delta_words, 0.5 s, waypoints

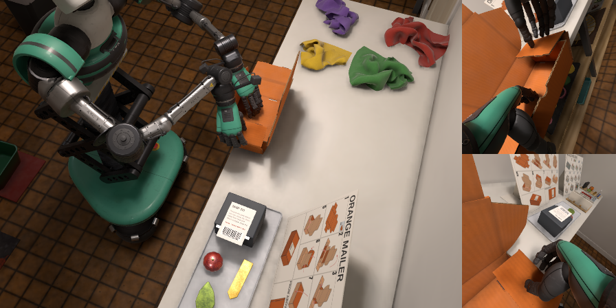R 36 1180 814, 27 96 13, 0 13 -99, 31, tips 23 17 124, 24 66 125, 4 62 123, -13 60 122, -27 62 109. L 39 1254 1006, 2 100 7, -58 -4 81, 96, tips 15 8 122, 21 -106 124, 4 -106 125, -12 -107 122, -28 -104 102. Base. Camera 2073, 0 84 54, 100 0 0

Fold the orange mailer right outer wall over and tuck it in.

R right 1 down 19 tipaway 0 close 11t494514498i496497499m500503501r500508500l500508500 L left 2 down 17 away 3 tipaway 3 tipleft 3 close 11t500499500i500500500m501510504l500500500 B500500500
